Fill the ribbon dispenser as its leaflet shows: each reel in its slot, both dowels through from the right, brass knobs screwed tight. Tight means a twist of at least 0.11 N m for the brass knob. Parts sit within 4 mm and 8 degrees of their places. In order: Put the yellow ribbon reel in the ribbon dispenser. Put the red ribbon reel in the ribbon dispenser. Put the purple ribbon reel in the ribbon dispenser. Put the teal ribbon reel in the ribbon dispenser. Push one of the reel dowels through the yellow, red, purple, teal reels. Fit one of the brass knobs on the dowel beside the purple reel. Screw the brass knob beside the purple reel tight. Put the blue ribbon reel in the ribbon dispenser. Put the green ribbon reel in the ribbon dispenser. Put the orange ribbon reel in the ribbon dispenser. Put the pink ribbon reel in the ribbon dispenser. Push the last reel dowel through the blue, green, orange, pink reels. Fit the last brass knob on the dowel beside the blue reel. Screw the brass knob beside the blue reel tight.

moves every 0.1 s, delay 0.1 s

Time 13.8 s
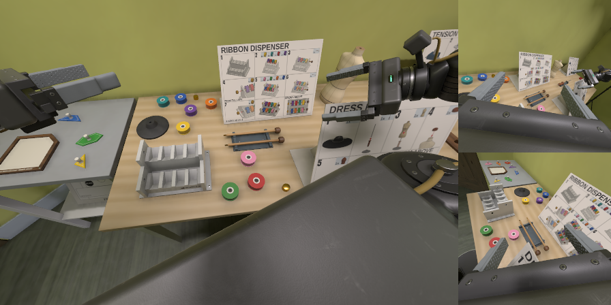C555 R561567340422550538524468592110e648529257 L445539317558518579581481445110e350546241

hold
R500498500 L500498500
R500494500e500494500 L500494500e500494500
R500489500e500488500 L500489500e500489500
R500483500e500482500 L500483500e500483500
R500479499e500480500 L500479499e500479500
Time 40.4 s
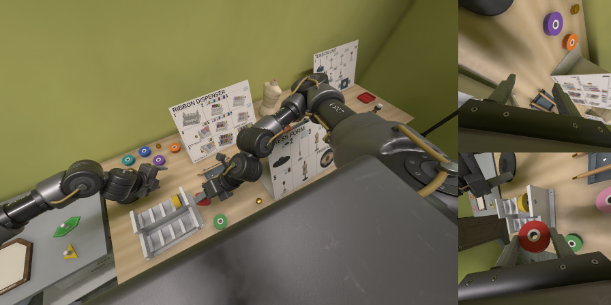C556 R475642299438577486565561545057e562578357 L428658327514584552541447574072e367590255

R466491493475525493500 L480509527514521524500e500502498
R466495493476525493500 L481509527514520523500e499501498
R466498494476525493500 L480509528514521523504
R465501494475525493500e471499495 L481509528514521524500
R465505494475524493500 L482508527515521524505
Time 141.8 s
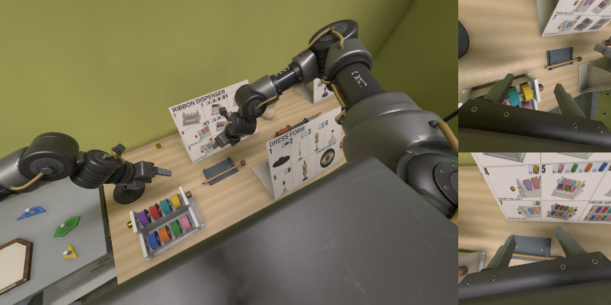C556 R490644364464586535569500572078e565549361 L436638318533588533593463505081e364579259

L486511522515529515497
L487511522514529515500
L487511520513527514500
L490507516511521511500
L493505511508514508500
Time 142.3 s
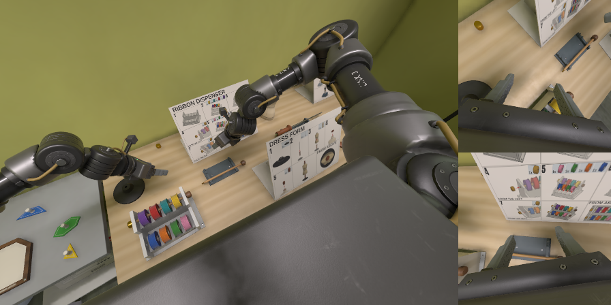C556 R490644364464586535569500572078e565549361 L429644330528587540587495450078e365580260

L497502505504507504500
hold
L500500500
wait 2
R500502500 L500502500
R500508500e501509500 L500508500e499507499
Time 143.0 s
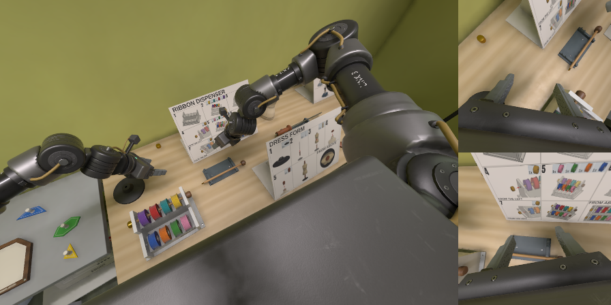C556 R490644364464586535569500572078e565549361 L428644331528587541583500445078e365580260

R500517500e501517500 L500517500e499515499
R501525500e501524500 L500525500e500522499
R500524500e500523500 L500524500e500522499
R500522500e500522500 L500522500e500521499
R500517500e500518500 L500517500e499518500
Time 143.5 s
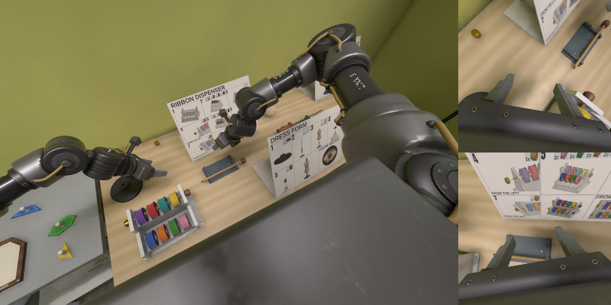C556 R490646364464587535569500572078e565551361 L428647331528587541583499445078e365581259

R500518500e500519500 L500518500e499520500
R500516500e500517500 L500516500e499519500
R500511500e500512500 L500511500e499513500
L500503500
hold
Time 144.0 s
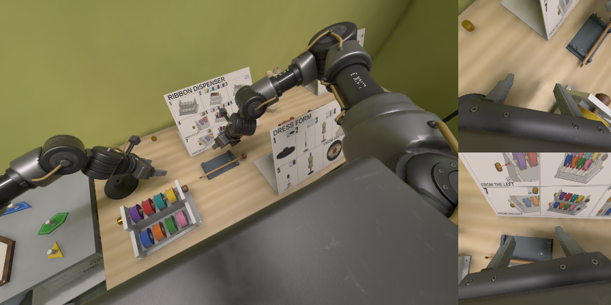C556 R490645364464586535569500572078e565550361 L428645331528587541584499445078e365581259

hold
hold
hold
R504501499498493499497 L496496509500497500494
R509501498496485498490 L491491519500492500481
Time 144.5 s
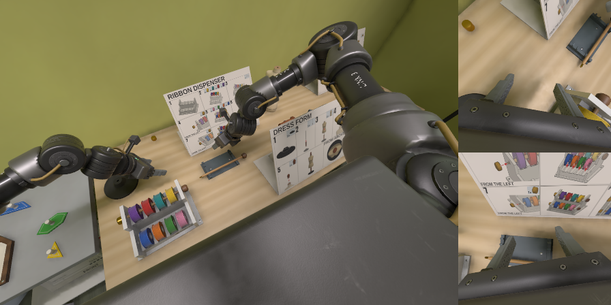C556 R490645364464586535569500572078e565550361 L428645331528587541584499445078e365580260

R516502498495477497500 L485484533500486500500
R522503497493470496494 L481481544500481500488
R525504496492466495500 L476483552501478500500
R525503496491465495493e523499495 L472489557501476501496
R525503496491465495500 L471501558500475501500
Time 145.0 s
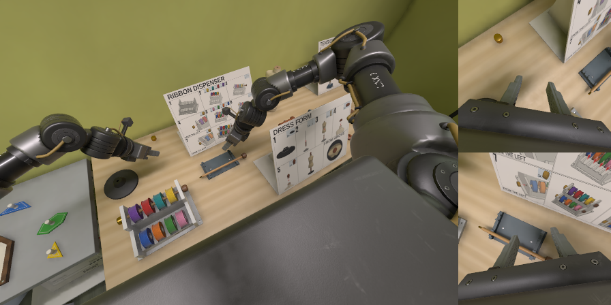C556 R500646362461592506528506596055e581549358 L418637352515587548596499472044e372574271

R526503496491465495494 L472512557500475501500
R528503497491465495500e493496502 L474524553500476500500
R528504496492465495495e488501503 L475530550501478500500
R524512495492468495500e480508506 L479536541501482501500
R520520494493473496500e476512507 L485537532501487501500
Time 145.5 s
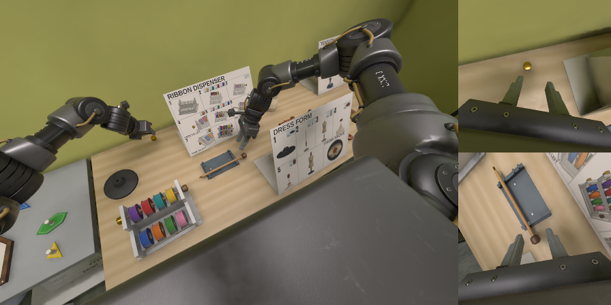C556 R513647361473593474474519595044e580548359 L406644377497587549600499509044e388575285

R512524494496484497500e481516505 L492532519
R504522495499493498500e488516502 L496523510501498501500
R500513496 L498512503
hold
L499501500
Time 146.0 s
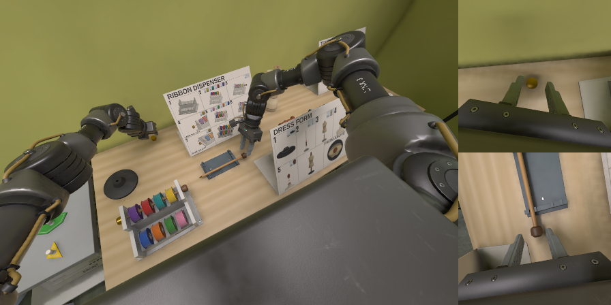C556 R518657358486592463452526583044e572555360 L401658386490587549598499521044e405579293

hold
hold
R500508499 L499508501500499501500
R499515498 L498515501
R499518498500499500500 L499518501
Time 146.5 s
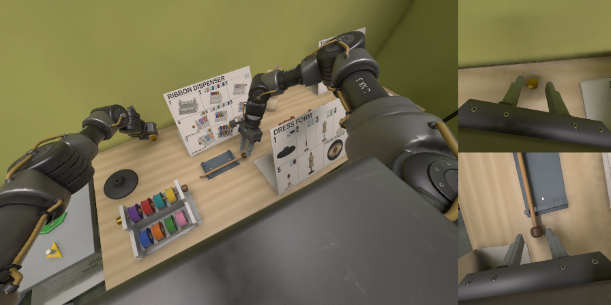C555 R518659358486592463452526584044e572557361 L401660387489587549598500521044e409581294

R500516499500499500469 L499516502500500500468
R500510499 L500510501
L500503500
hold
hold
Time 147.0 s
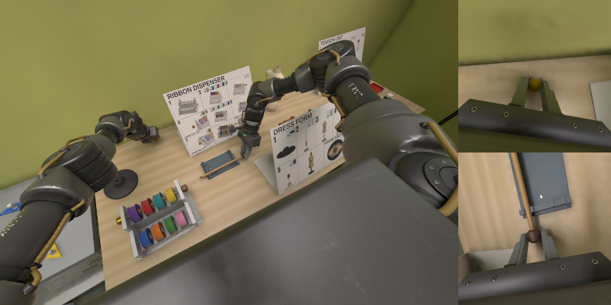C556 R518664357486592463451526583026e570559360 L400666387489587549598500521025e417582296

hold
R500498500 L501498500
R501490500 L501489500
R501480497499500500500 L500479497
R502477484495500497500 L501468489500499498500
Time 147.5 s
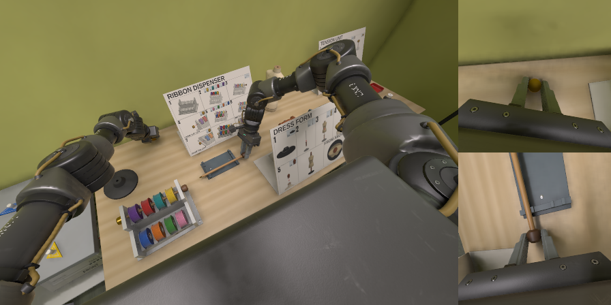C556 R518663357486592463451526583026e570558360 L401664387489587549598500522025e413582295

R503481469489500494500 L503463481500497495500
R504488455484500491500 L505463470500495491500
R506496444480500488500 L509471456499493485500
R507501437478500487500 L510476445499491482500
R506501439478500488500 L511477440499491480500e451508455
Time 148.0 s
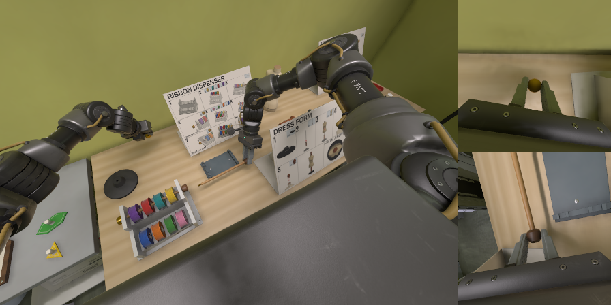C556 R520655337498581442457552574026e566559361 L404647372498587549594486530025e381580278

R501500451483500491500 L511477439499491480500
R494500468490500494500 L512476439499490479500
R492500483 L512476440499490479500
R495501493498500499500 L512477440498490479500
L512476440498490479500
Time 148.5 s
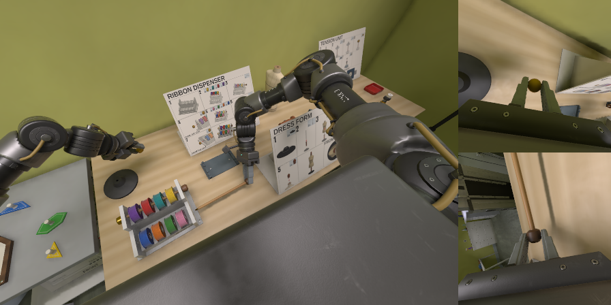C556 R519655319507568427464571561026e561566360 L409634342519584550577456545025e362583254

R500500500 L512476440499491480500
L512476440499491480500
L511477439498490478500
L509482439496488477500
L507488437493487475500
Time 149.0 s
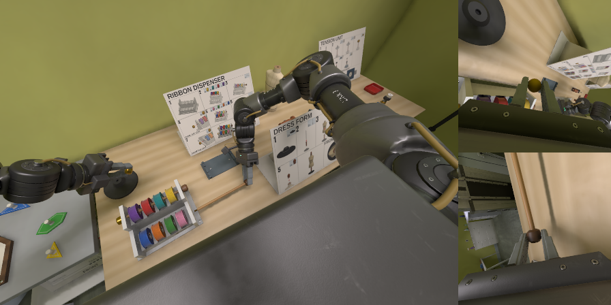C556 R519656319508567426465571561026e560566361 L414623314536576554552436557025e353583230

L505496437490485473500e491482420
L501504438486484472500
L497513443483484471500
L494521448481484471500
L491529453479484472500
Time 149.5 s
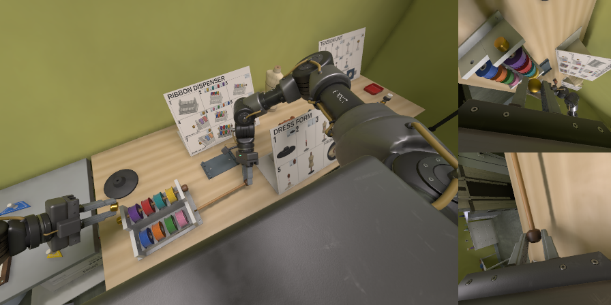C555 R519656319507567426465571561026e560566361 L416622283554566552503436577025e349574192

L488534457478484473500
L487536462477485474500
L487537466477487475500
L489533472480489479500
L491524480486492485500
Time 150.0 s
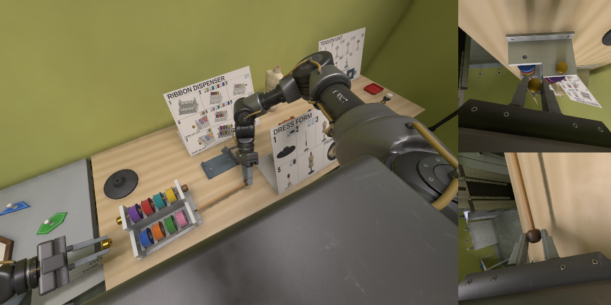C555 R519656319508567426465571561026e560566361 L410641260571554545456485588025e352567176

L495514488491495492500
L499506495496498497500
hold
hold
hold
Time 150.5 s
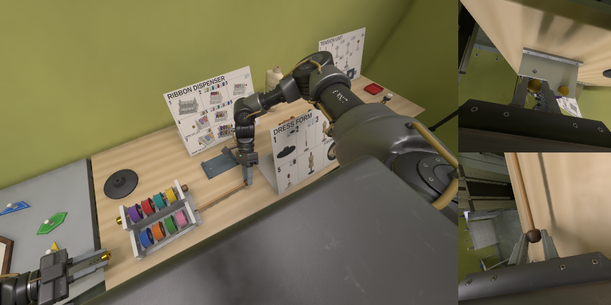C556 R519656319508567426465571561026e560566361 L408646255574551544449500586025e352568176

R500500500500501501500
R499499499501503501500
R498499498501504500500
R497500497500503500500
R496500497
